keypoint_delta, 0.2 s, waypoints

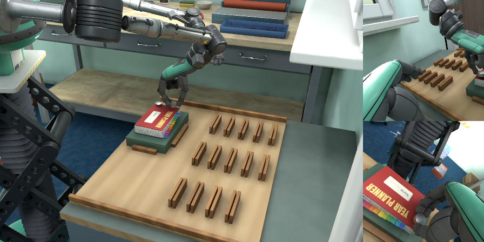R -27 488 923, -4 100 -2, -96 -3 27, 16, tips 15 30 124, 24 61 125, 6 61 125, -10 41 61, -22 40 56. L 64 443 1108, -11 78 -62, -59 45 67, 96, tips 15 12 123, 21 -106 124, 4 -106 125, -13 -107 122, -28 -104 102. Base. Camera 580, 0 52 86, 100 0 0

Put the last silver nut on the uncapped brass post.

R500504500486500504515501496t501508498i499496499m500498500r500500499l500500499 L500500500
